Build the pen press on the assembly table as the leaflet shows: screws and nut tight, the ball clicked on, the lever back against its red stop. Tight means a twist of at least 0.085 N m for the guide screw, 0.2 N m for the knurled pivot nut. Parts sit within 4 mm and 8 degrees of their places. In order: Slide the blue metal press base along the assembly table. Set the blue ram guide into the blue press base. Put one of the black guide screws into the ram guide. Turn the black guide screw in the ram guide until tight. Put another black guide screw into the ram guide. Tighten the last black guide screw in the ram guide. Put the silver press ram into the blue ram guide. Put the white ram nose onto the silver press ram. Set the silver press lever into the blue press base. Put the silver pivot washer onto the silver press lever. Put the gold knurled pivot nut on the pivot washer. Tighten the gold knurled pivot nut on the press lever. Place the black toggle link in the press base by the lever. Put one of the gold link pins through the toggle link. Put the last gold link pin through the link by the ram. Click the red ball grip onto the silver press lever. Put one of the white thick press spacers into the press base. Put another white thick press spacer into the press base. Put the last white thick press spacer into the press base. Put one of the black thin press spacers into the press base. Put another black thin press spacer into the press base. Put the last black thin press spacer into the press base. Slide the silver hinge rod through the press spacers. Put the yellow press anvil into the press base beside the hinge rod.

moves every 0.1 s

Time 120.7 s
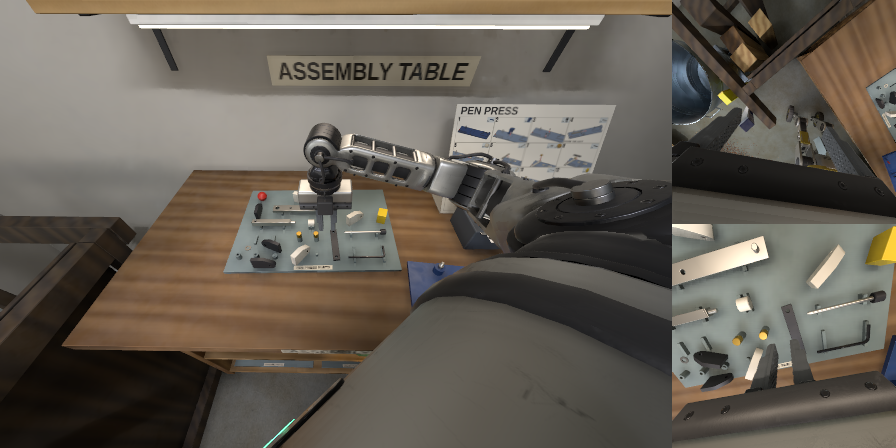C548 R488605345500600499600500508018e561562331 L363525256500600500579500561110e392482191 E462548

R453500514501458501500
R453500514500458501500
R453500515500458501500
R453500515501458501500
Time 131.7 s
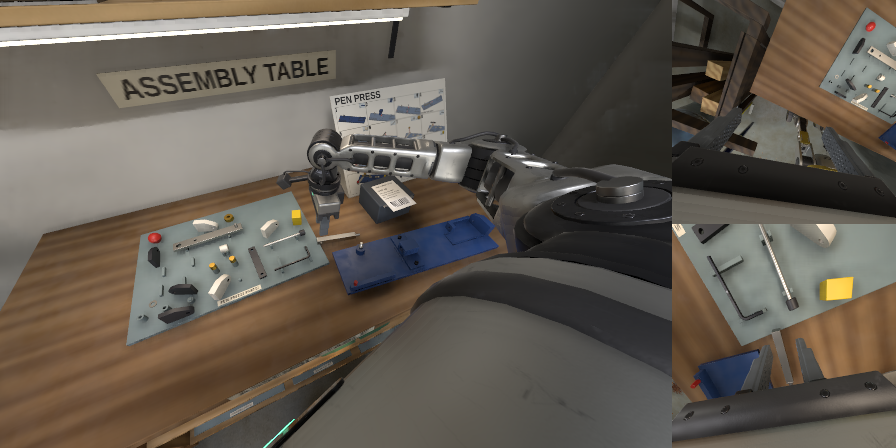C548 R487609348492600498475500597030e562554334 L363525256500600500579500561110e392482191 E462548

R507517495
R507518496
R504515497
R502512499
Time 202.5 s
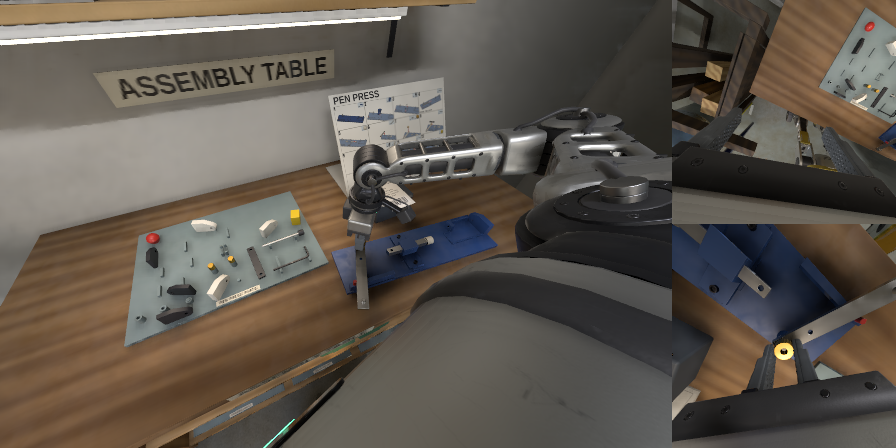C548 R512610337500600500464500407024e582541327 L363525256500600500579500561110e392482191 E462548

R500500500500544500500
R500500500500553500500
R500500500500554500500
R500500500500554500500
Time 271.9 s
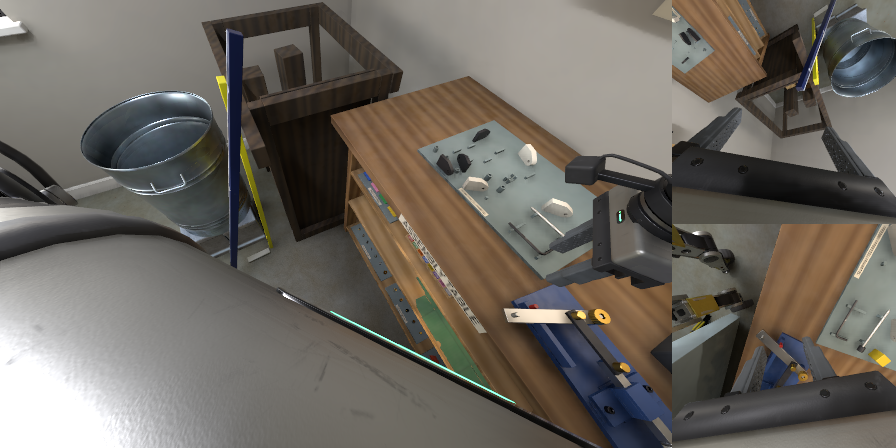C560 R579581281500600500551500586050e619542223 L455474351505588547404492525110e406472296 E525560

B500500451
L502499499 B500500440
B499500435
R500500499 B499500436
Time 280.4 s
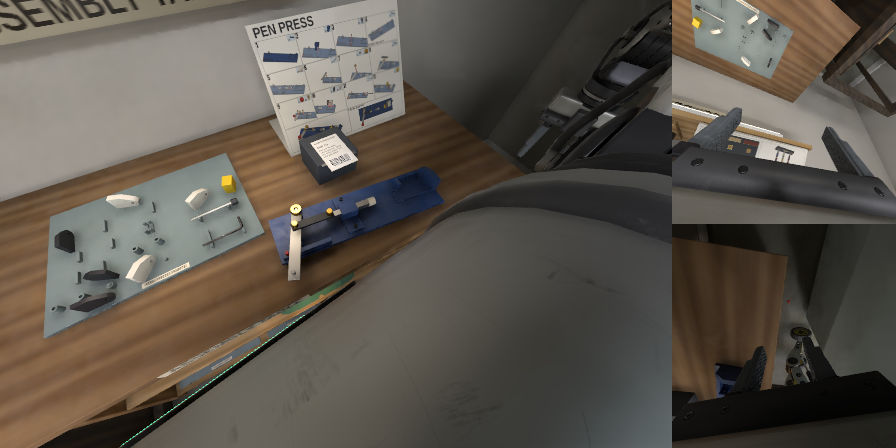C560 R611590345492600496574503433050e584482311 L376474259462588528430492429110e398472189 E465560

R531491501504508492500e494497502
R516495501502503496500e497499501
hold
R500500499500500499500
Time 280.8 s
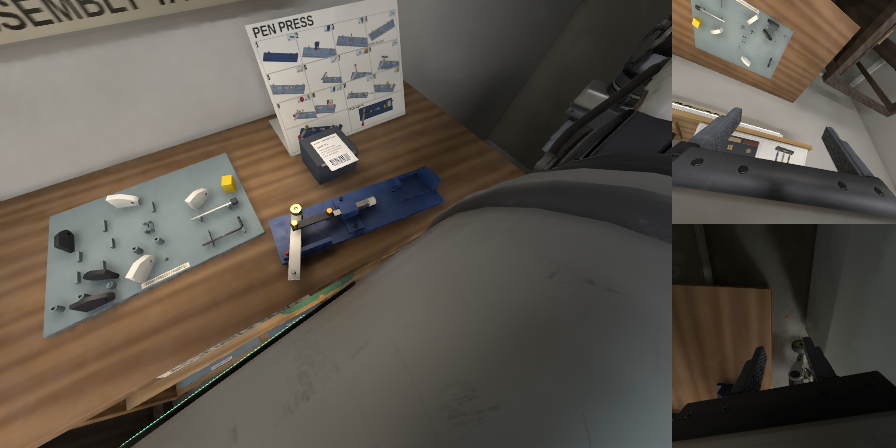C560 R619587346500600500569500428050e583481311 L376473259462588528430492429110e399472189 E465560

hold
hold
R501501499
R506501494500502500500
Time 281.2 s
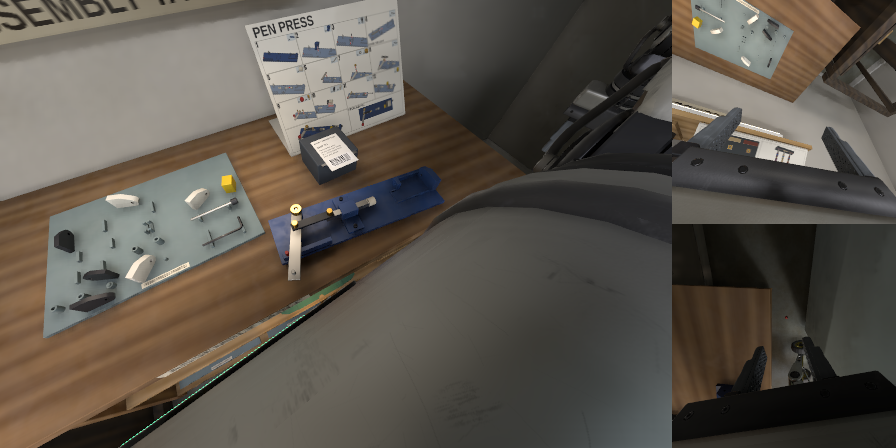C560 R619587345500600500569500428050e583480311 L376474259462588528430492429110e399472189 E465560

R514503485500506500500
R520506474501509500500e516502485
R523510466501511500500e520503480
R521513463500511500500e518505482
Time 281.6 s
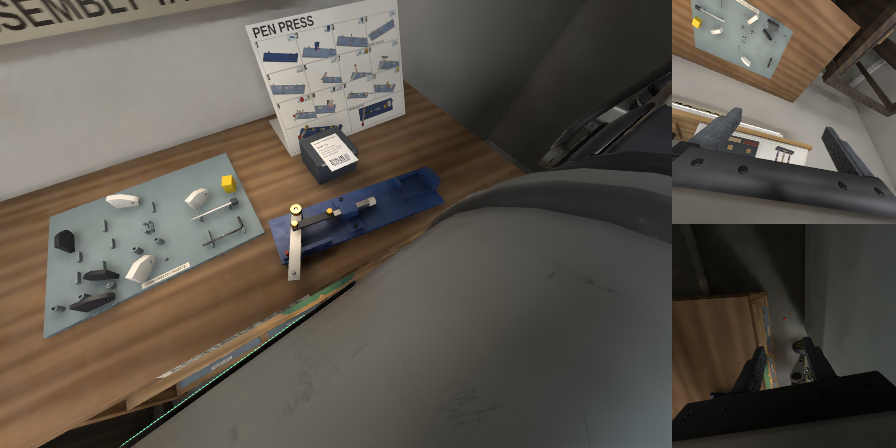C560 R627590335500600501560501420050e589482305 L376474259462588528430492429110e399472189 E465560

R515512468499509500500e514506487
R509508480499506500500e508504492
R504503492
hold
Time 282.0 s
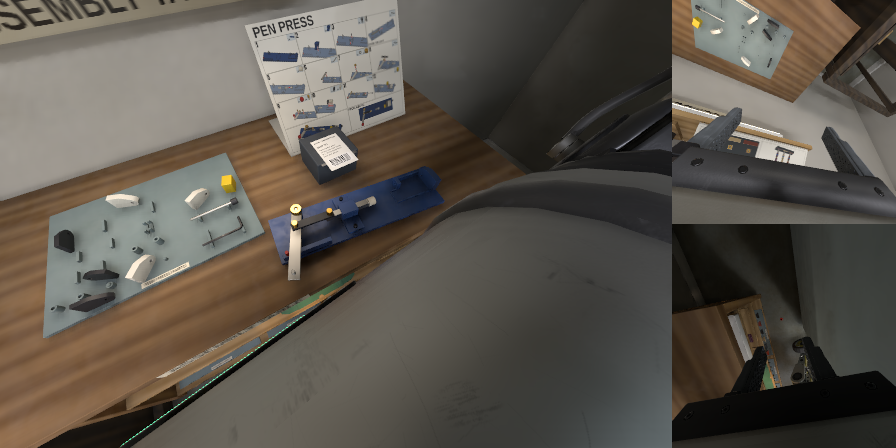C560 R632594325500600500552500414050e593483301 L376473259462588528430492429110e399472189 E465560

R500500500
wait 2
R500501500
R501506501
R502512502
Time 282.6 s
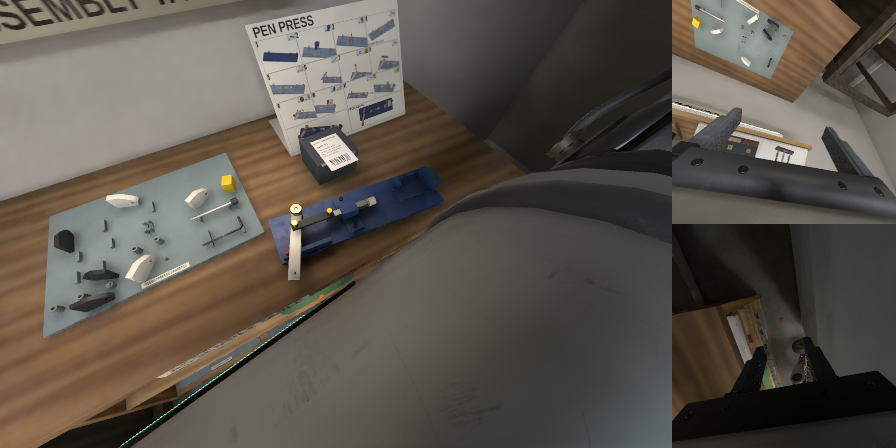C560 R632596325500600500552500415050e593484302 L376473259462588528430492429110e399472189 E465560

R503519503500499499500
R504526503500499498500
R504533503501499498500
R504538503501499498500
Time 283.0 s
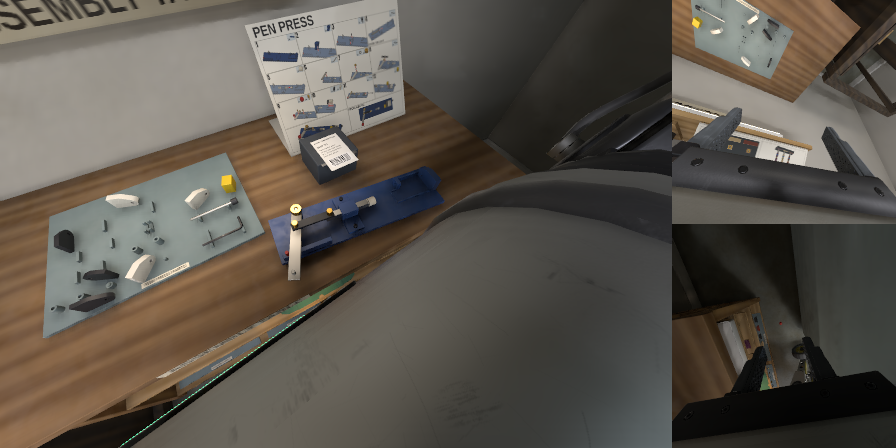C560 R634608327502600501553499415050e597492305 L376473259462588528430492429110e399472189 E465560

R502544503501499497500
R500549501501499497500
R497554500501498497500
R494557498501498497500
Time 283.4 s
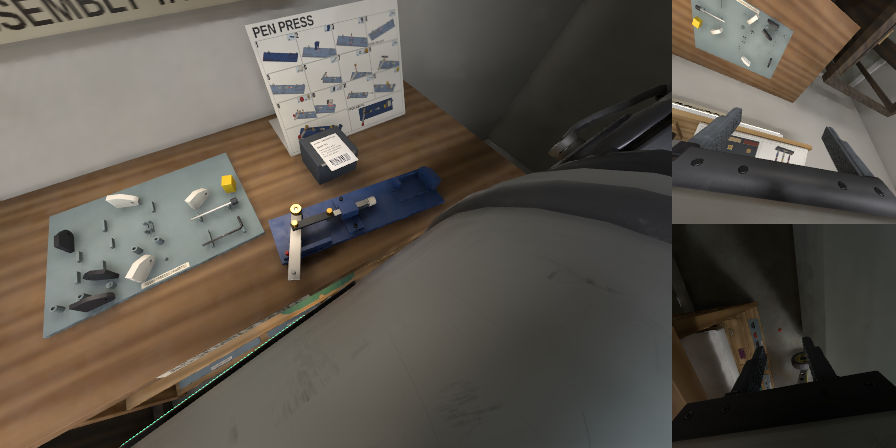C560 R633631327506600502555498417050e601509309 L376473259462588528430492429110e399472189 E465560

R491559495501498496500
R487561493501498496500
R482561491501498497500
R478559489502497497500
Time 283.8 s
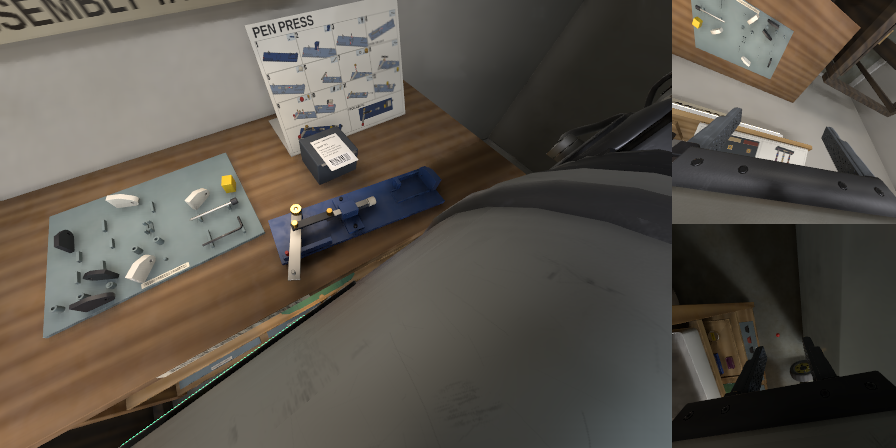C560 R627658324511599503558496418050e601532311 L376473259462588528430492429110e399472189 E465560

R475557486502497497500
R473554484502498497500
R470550483502498497500
R469545482502498497500
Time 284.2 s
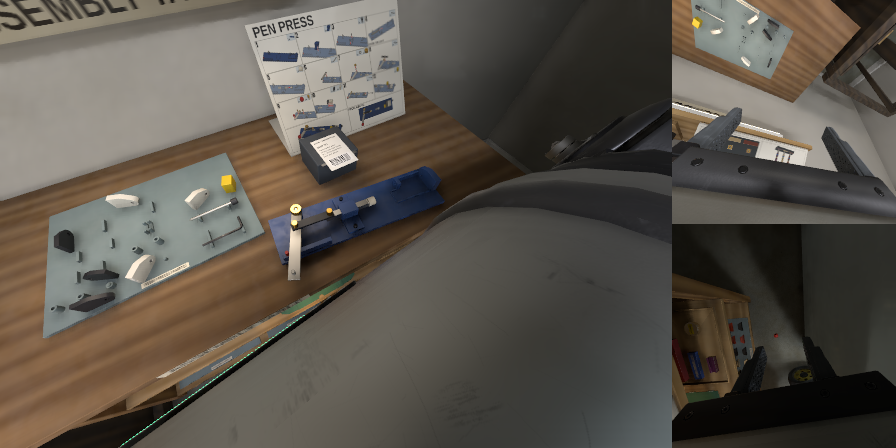C560 R614681316515599506560496420050e596554309 L376473259462588528430492429110e399472189 E465560

R469539483502498497500
R471534483501498498500
R472529484501498499500
R475524485502499499500
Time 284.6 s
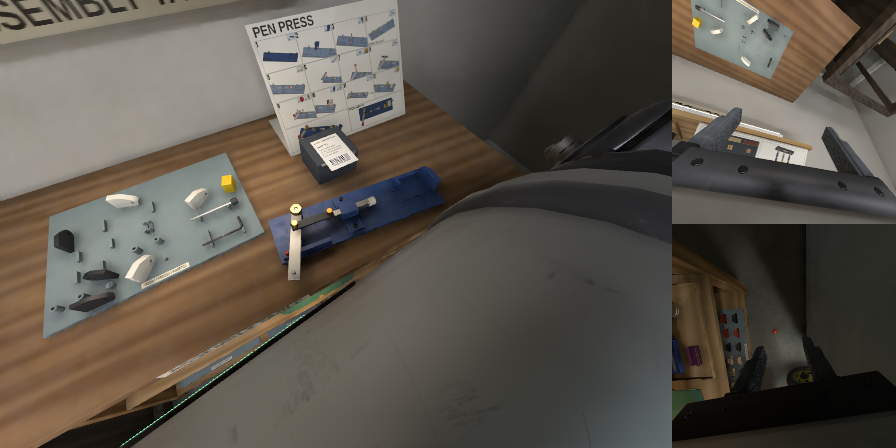C560 R601696309517598509563496422050e589569305 L376473259462588528430492429110e399472189 E465560

R479519487501499499500
R483513490501499499500
R488509494
R494505496
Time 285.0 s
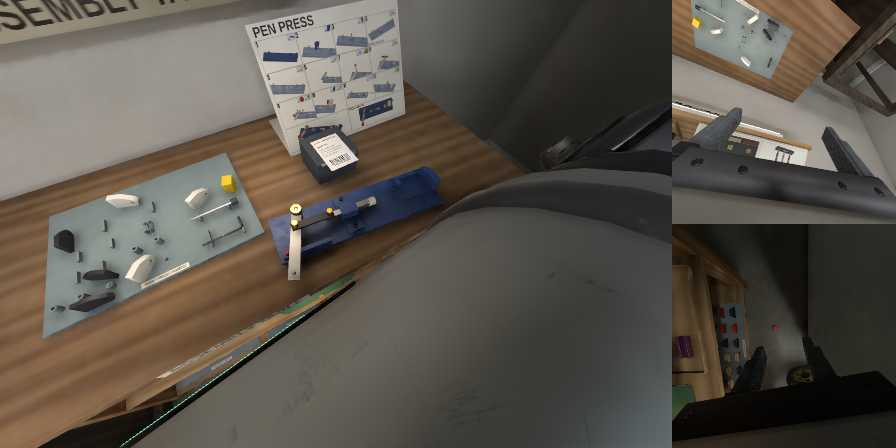C560 R595701306518598510563496423050e584575302 L376473259462588528430492429110e399472189 E465560

hold
hold
E503500
E521501
E551503
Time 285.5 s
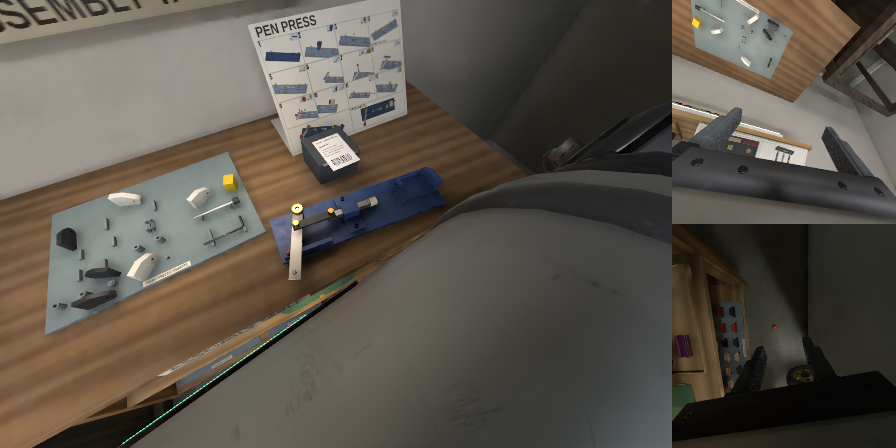C560 R596701303518598510561496421050e585576300 L376473261463588529428492431110e398472191 E466560

E583505
E603506
E605506
E588505
